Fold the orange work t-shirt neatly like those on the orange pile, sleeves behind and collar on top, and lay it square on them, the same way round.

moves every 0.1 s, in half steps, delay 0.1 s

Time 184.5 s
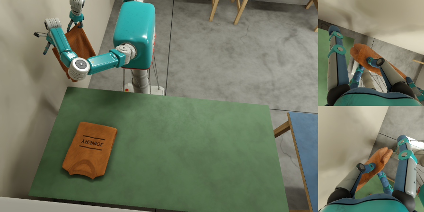C562 R365738530461591516579542456002t500506619i575500622m500522620r424500622e395697592 L345738478461590516421458544003t500494620i583500619m500478620r423500622e407710414

B516516551
L500498498r501500500 B516518552
B517520554
B518522556
B519525559
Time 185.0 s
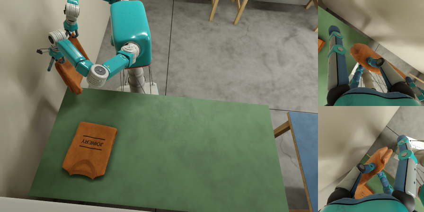C562 R361738504458591505588542479002t500506619i575500622m500521620r424500622e373697573 L356738449458590505412458520003t500494619i583500619m500478620r424500622e434710404

B521527562
R502498501500498500500 B522529562
R500498500 B524532563
L501498498500498500500 B525534564
L501498498 B525536565
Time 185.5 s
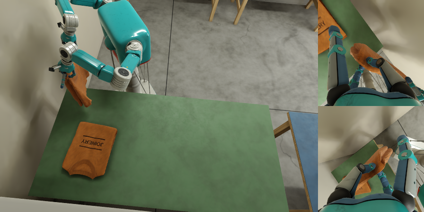C562 R364738475459591491591542508001t500506619i575500622m500521620r424500622e355697544 L376738420458590492410458492003t500493619i583500619m500477620r424500622e464710402

R501498498 B524538564
B523540562
B523543560
B522545559
B521547557
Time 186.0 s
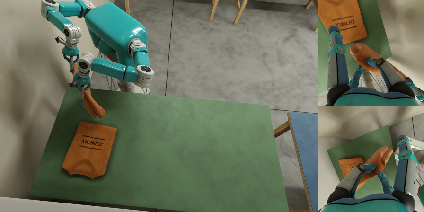C562 R375738447464591479584542535001t500506619i575500622m500521620r424500622e345697510 L403738399463591479417458465002t500493619i583500619m500477621r424500622e492710408

B521550553
Rt500523477 B520552550
B518554548
B516555544
B515558539
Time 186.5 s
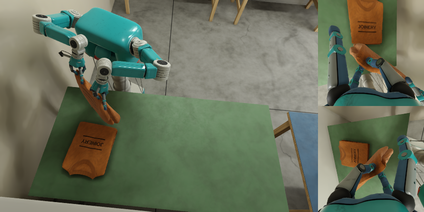C562 R390738426470591470572542556001t500507619i575500622m500521620r424500622e344697479 L430738387470590470429458444002t500493619i583500619m500477621r424500622e513710419

B514560535
B512561531
B510563525
B509565519
B507566514
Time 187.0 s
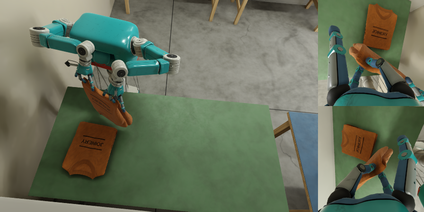C562 R403738413476591465560542568001t500507619i575500622m500522620r424500622e348697456 L449738382476590465440458432002t500492619i583500619m500477621r424500622e526710429

B505568508
L500496500 B504569503
B502570497
B500571491
B499502492
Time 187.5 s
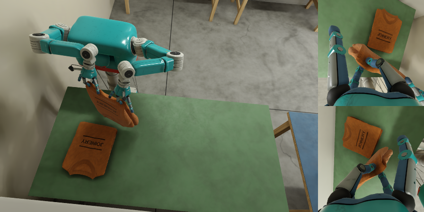C562 R408738409479591464555542572001t500507618i575500622m500522620r424500622e351697449 L456738381478590464445458428002t500492619i583500619m500477621r424500622e529710433

B498504482
B497504487
hold
hold
hold
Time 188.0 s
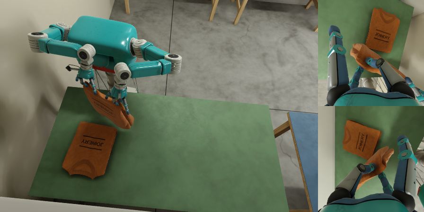C562 R405738410477591465558542570001t500507618i575500622m500522620r424500622e348697451 L452738380477590464442458430002t500492619i583500619m500477621r424500622e526710429

hold
hold
hold
hold
hold
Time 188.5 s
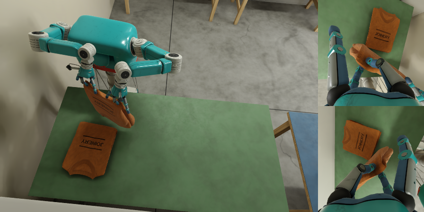C562 R404738410477591465558542570001t500507618i575500622m500522620r424500622e349697452 L451738380477590464442458430002t500492619i583500619m500477621r424500622e526710429

hold
B500500500
hold
hold
hold
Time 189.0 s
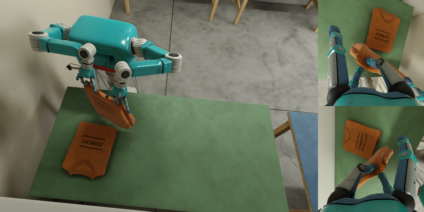C562 R405738410477591465558542570001t500507618i575500622m500522620r424500622e349697452 L452738380477591464442458430002t500492619i583500619m500477621r424500622e527710429

L498498500
L500496502 B500500498
B499500495
B498500491
B498500489
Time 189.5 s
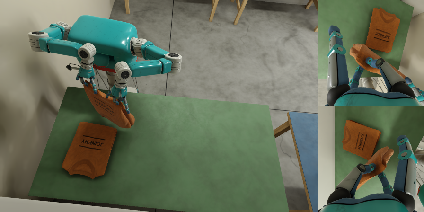C562 R404738410477591465559542570001t500507619i575500622m500522620r424500622e348697453 L451738380476591465442458430002t500492619i583500619m500477621r424500622e526710429

B499500491
B500500503
R502498501 L502498501
R504498501 L505498503
hold
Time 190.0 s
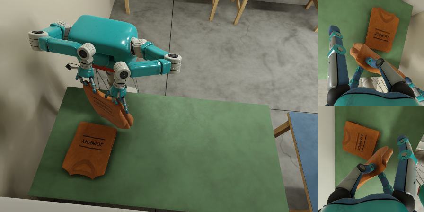C562 R404738410477591465559542569000t500507618i575500622m500522620r424500622e348697453 L450738380476591465441458431002t500492619i583500619m500477621r424500622e526710428

hold
hold
hold
R499496504
L499496502
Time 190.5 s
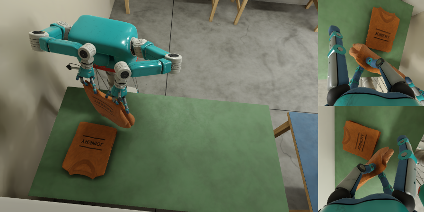C562 R404738410477591465559542569000t500507618i575500622m500522620r424500622e349697453 L451738380476591465442458431002t500492619i583500619m500477621r424500622e526710429

hold
R499498502 L498496500
hold
hold
R500496502
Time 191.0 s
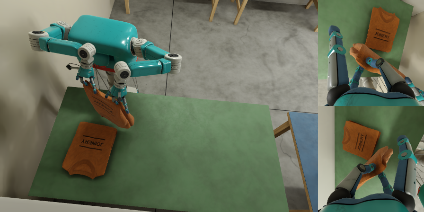C562 R404738410477591465559542569001t500507618i575500622m500522620r424500622e348697453 L451738380476591465442458431002t500492619i583500619m500477621r424500622e526710429

hold
hold
hold
hold
hold
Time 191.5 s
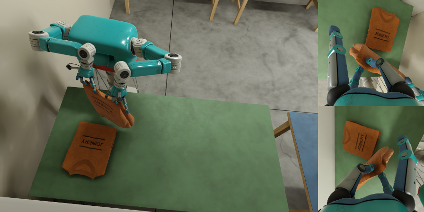C562 R404738410477591465559542569001t500507618i575500622m500522620r424500622e348697453 L451738380476591465442458431002t500492619i583500619m500477621r424500622e526710429

hold
hold
hold
hold
hold
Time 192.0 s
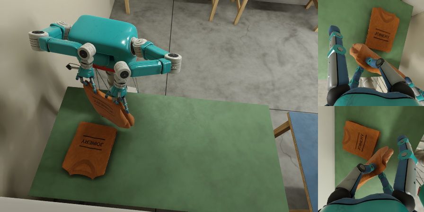C562 R404738410477591465559542569001t500507618i575500622m500522620r424500622e348697453 L451738380476591465442458431002t500492619i583500619m500477621r424500622e526710429

hold
hold
hold
hold
B493500500
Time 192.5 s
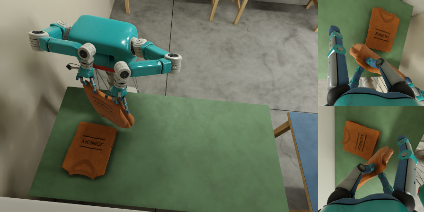C562 R404738410477591465559542569001t500507619i575500622m500522620r424500622e348697453 L451738380476591465442458431002t500492619i583500619m500477621r424500622e526710429

B484500500
B481500500
B488500501
B496500496
B500500484
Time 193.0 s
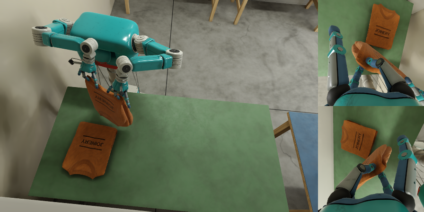C562 R405737417477591465559542569000t500507619i575500622m500522620r424500622e350697459 L452738387476590464441457431002t500492619i583500619m500477621r424500622e527710434

B500500467
R498494509 L498494507 B500499452
B500497444
B500495436
B500495426
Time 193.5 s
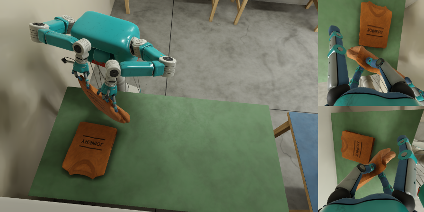C562 R390738419471591469570542559000t500507619i575500622m500522620r424500622e342697471 L431738382471590469431458441002t500492619i583500619m500477621r424500622e513710417

R498498501 L498498501 B501493423
B501490427
B500488432
B500485436
B502483439
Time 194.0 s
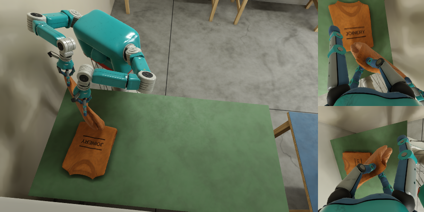C562 R367738429464591478583542538001t500507619i575500622m500521620r424500622e335697491 L396738382464590478418458462002t500492619i583500619m500477621r424500622e485710394

B503481450
B502480465
B502478480
L510494501 B501477490
R504494504 B493476499
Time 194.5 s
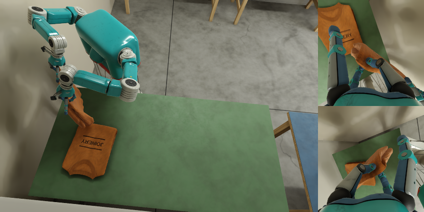C562 R356738435462591483587542528001t500507619i575500622m500521620r424500622e332697501 L380738384461591483414458472002t500492619i583500619m500477621r424500622e470710385

B478476500
B463479482
B455481475
B456482475
B465483476
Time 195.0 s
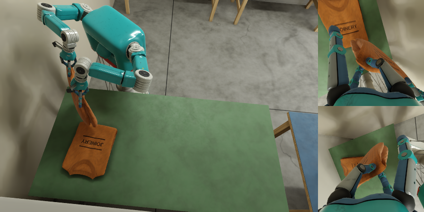C562 R374737447463591481585542531001t500507619i575500622m500521620r424500622e346697511 L399737398462590481415457469002t500492619i583500619m500477621r424500622e488710402

B480483476
B493483479
B499483493
L499500499 B500483517
R510496501 B500483538
